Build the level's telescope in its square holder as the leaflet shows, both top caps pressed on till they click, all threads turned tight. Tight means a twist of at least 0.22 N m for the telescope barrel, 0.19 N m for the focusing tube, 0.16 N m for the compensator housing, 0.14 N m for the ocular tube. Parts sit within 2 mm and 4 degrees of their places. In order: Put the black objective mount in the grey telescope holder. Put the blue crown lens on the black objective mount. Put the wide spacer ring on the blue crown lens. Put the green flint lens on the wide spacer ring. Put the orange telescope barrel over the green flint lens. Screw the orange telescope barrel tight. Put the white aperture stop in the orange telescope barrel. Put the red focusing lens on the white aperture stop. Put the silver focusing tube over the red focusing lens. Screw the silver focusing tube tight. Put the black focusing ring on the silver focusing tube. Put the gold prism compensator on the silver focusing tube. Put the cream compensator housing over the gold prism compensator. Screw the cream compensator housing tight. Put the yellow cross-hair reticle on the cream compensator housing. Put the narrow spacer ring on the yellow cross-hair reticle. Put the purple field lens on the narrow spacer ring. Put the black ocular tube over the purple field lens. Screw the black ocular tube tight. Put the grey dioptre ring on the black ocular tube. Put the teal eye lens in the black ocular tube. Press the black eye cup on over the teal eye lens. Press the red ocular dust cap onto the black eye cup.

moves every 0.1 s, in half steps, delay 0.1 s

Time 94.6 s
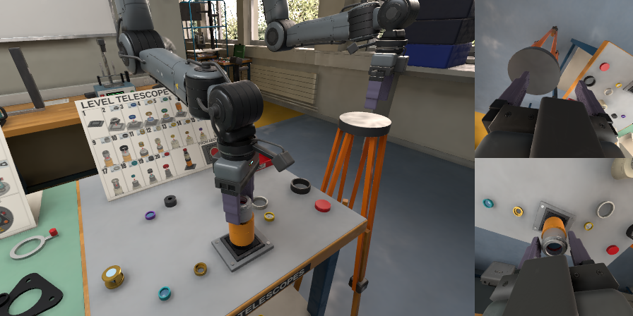C528 R498582346500600500539500592056e440512414 L595552419500600500433500426094e538508488

R500500500500420500500
R500500500500402500500
R500500500500398500500
R500500500500398498500
R500500500502398498500
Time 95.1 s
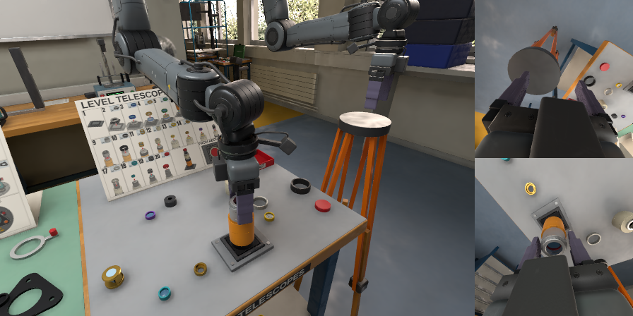C528 R498582346499600500466500594056e439512411 L595552419500600500433500426094e538508488

R500500500502398500500
R502500498500398500500
R500500500500398500500
R500500500500398500500e496496462
R500500500500398500500
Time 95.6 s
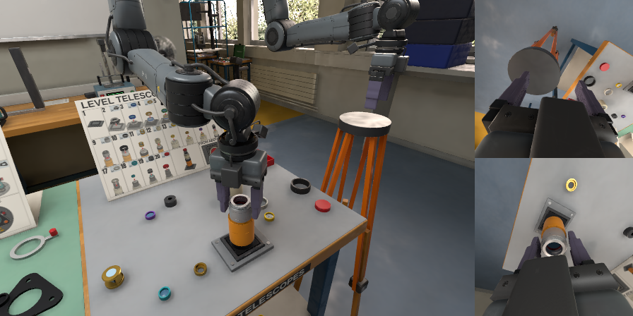C528 R498582346500600500403500524056e438511406 L595552419500600500433500426094e538508488

R500500498502398500500
R502500500502398500500
R500500500502398500500e486484441
R498500500500398500500
R498500498500398500500
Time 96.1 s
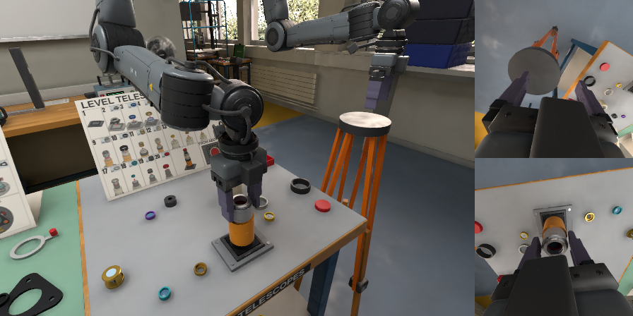C528 R498582346500600500433500426056e433507388 L595552419500600500433500426094e538508488

R500500500502398500500
R500500500502398500500
R500500500500398500500
R500500500500398500500
R502500500502398500500
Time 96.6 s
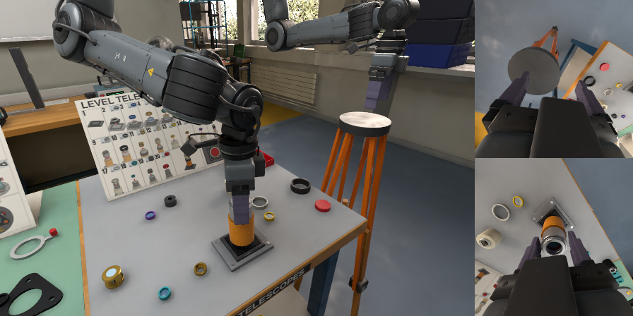C528 R498582346500600500525500403056e429500374 L595552419500600500433500426094e538508488

R502500500502398500500
R500500500500398500500e494478468
R500498500500398500500
R500500500500422500500
R500500498500462498500
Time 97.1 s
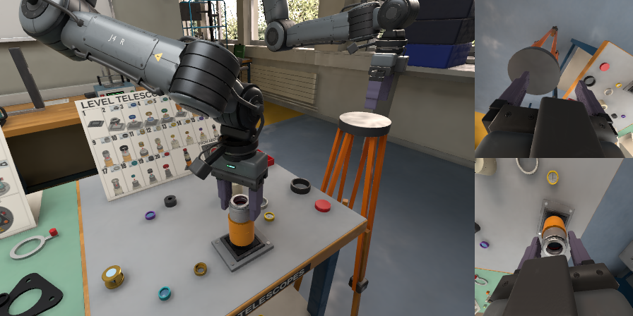C528 R498582346500600500593500464056e428494364 L595552419500600500433500426094e538508488

hold
hold
R502500500500502500480
hold
R500500500
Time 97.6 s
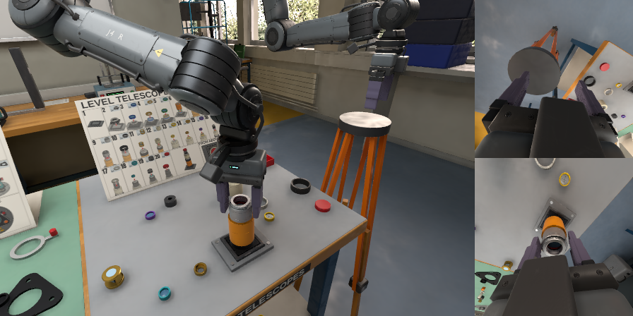C528 R498582346500600500596500473056e428494364 L595552419500600500433500426094e538508488

hold
hold
hold
R500500500500508500500
R500500500500524500500
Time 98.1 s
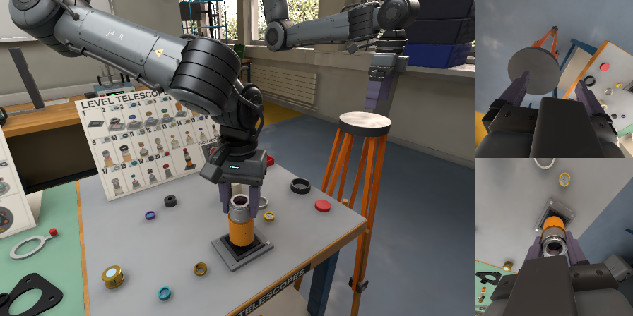C528 R498582346500600500596500472046e428494364 L595552419500600500433500426094e538508488

R500502500500550500500
R500502500500580500500
R500502500500600500500
R500500500500606500500e509528543
R500500500500606500500
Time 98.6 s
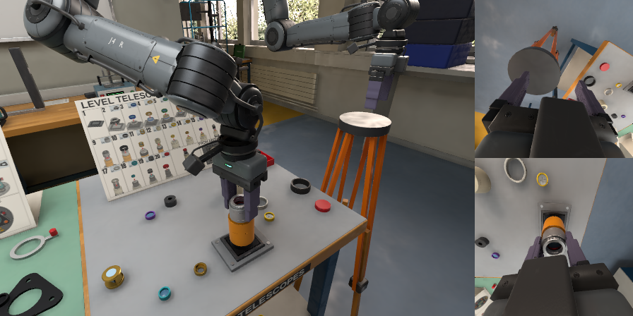C528 R498582346500600500566500425046e428497369 L595552419500600500433500426094e538508488

R500500500500606500500
R500500500502604500500
R500500500502604500500
R500500500500604500500e518526559
R500500500500604500500
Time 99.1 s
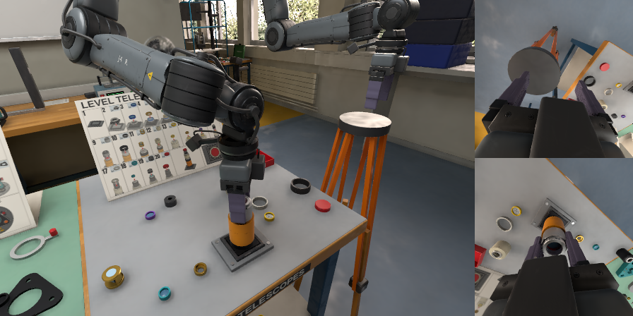C528 R498582346500600500463500407046e433506385 L595552419500600500433500426094e538508488

R500500500500606500500
R500500500500606500500
R500500500500604500500
R500500500500604500500
R500500500500604500500
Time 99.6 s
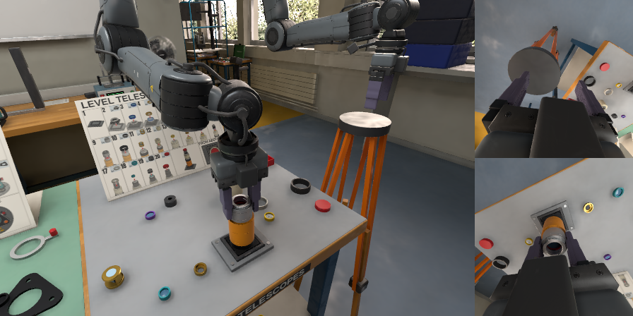C528 R498582346500600500404500472046e437510398 L595552419500600500433500426094e538508488

R500500500500604500500
R500500500500604500500
R500500500500604500500
R500500500500604500500
R500500500500604500500
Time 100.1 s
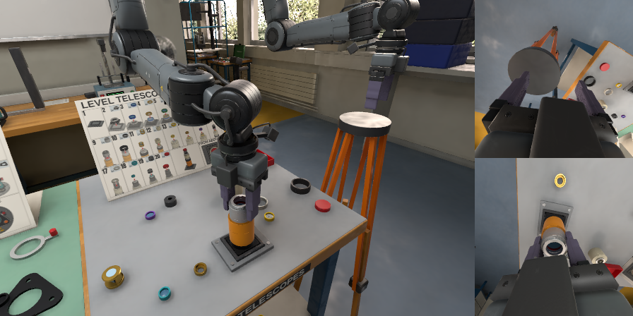C528 R498582346500600500431500573046e439511411 L595552419500600500433500426094e538508488

R500500500500606500500
R500500500500604500500
R500500500500604500500
R500500500500604502500
R500500500500604502500
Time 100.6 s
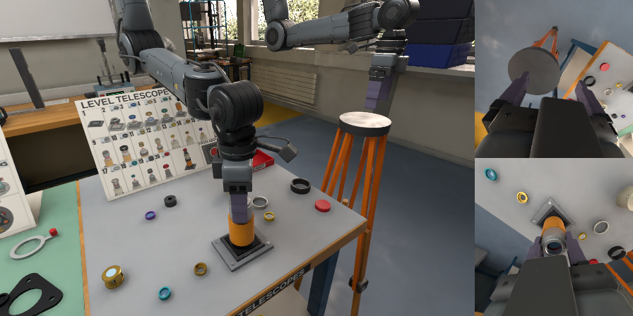C528 R498582346500600500524500597046e442511414 L595552419500600500433500426094e538508488

R500500500500604500500e528500504
R500500500500604500500e544498503
R500500498500604500500e560494498
R500500498500604500500e576488499
R500500500500604500500
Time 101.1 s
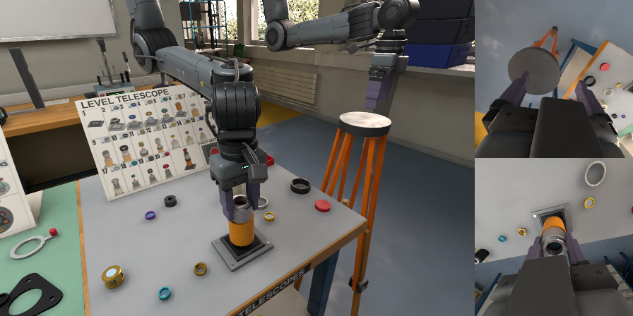C528 R498582346500600500595499532046e455510415 L595552419500600500433500426094e538508488

R500500500500582502500
R500500500500538502500
R500500500500508500500
hold
hold
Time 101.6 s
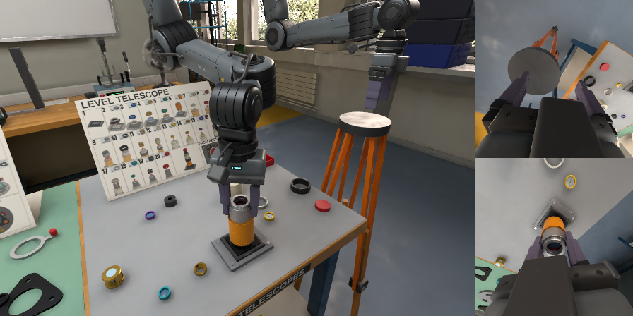C528 R498583346500600500599500485046e462509416 L595552419500600500433500426094e538508488

R500500500500500500510
hold
hold
hold
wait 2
R500500500500490500500
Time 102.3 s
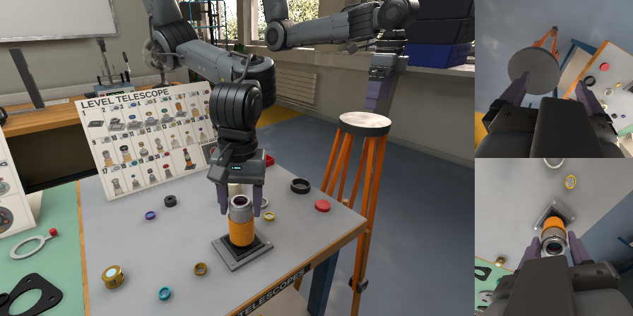C528 R498583346500600500599500485056e462509416 L595552419500600500433500426094e538508488

R500500500500474500500
R500500500500450500500
R500500500500422500500
R498500500500404500500
R498500500500398500500
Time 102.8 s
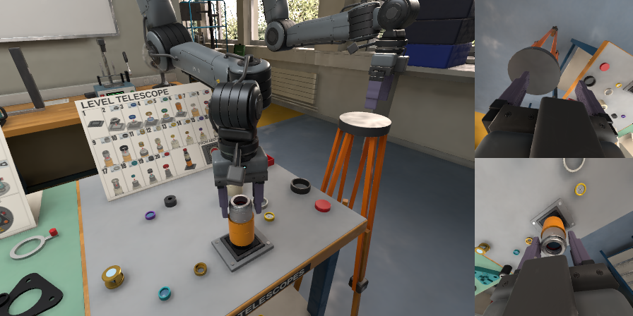C528 R498583346500600500595500532056e454510415 L595552419500600500433500426094e538508488

R500500500500396500500
R500500500500396498500e462504504
R500500500500398498500
R498500500500398498500
R502498500500398498500
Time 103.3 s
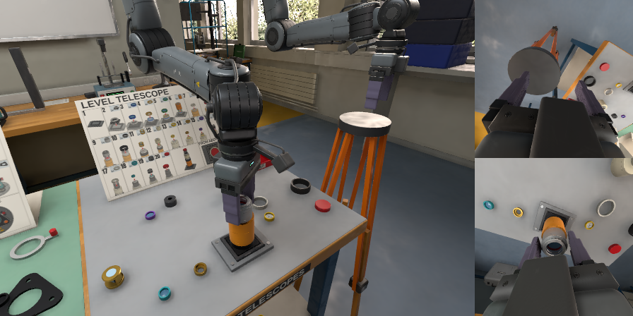C528 R498583346500600500525500597056e445511415 L595552419500600500433500426094e538508488

R500500500500398500500
R500500500500398500500
R500500500502398498500
R500500500502398498500
R500500498500398500500
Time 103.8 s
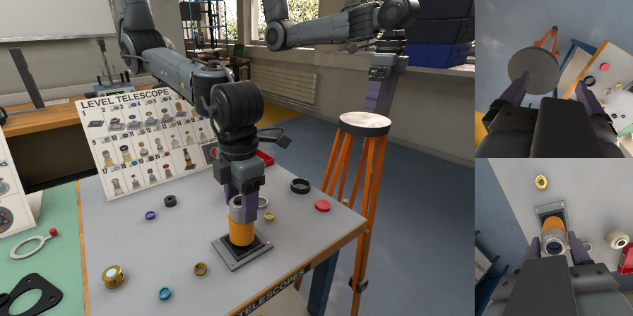C528 R498582346500600500433500574056e441511414 L595552419500600500433500426094e538508488

R500500498500398500500
R500500500500398500500
R500500500500398498500
R500500500502398500500
R500500500502398500500e498498472
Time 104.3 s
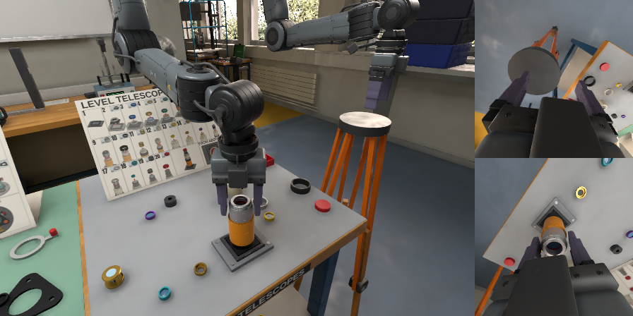C528 R498583346500600500400500495056e439511411 L595552419500600500433500426094e538508488

R502500500500398500500
R498500500500398500500
R500500500502398500500
R500500498502398500500
R500500500500398500500
